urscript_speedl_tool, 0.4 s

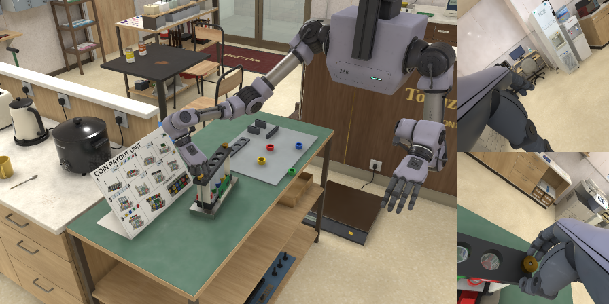R -135 913 1276, -1 100 0, 74 1 -67, 36, tips 15 21 124, 23 72 125, 5 72 125, -11 40 66, -27 38 59. L 450 749 906, -24 94 -24, 57 34 75, 96, tips 15 12 123, 26 -105 124, 5 -106 125, -16 -106 122, -40 -102 103. Base. Camera 1116, -1 53 84, 100 3 0

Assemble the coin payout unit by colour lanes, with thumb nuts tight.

speedl(in_tool([0.000, 0.001, -0.001, -0.01, 0.00, -0.50]), a=5) # right
rq_move(159) # right
set_thumb([0.000, 0.000, 0.000]) # right
set_index([0.000, 0.000, 0.000]) # right
set_middle([0.000, 0.000, 0.000]) # right
set_ring([0.000, 0.000, 0.000]) # right
set_little([0.000, 0.000, 0.000]) # right
speedl(in_tool([0.000, 0.000, 0.000, 0.00, 0.00, 0.00]), a=5) # left
rq_move(0) # left
set_thumb([0.000, 0.000, 0.000]) # left
set_index([0.000, 0.000, 0.000]) # left
set_middle([0.000, 0.000, 0.000]) # left
set_ring([0.000, 0.000, 0.000]) # left
set_little([0.000, 0.000, 0.000]) # left
set_base([0.000, 0.000, 0.000])
